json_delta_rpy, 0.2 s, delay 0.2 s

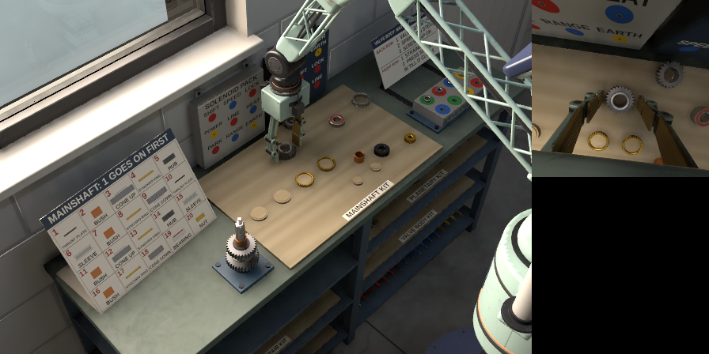R 834 92 38, 0 0 -100, 0 -100 0, 85. Camera -238 1136 1531, 50 -45 -74, -68 -73 -2

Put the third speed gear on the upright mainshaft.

{"arm": {"grip": 0.35}}
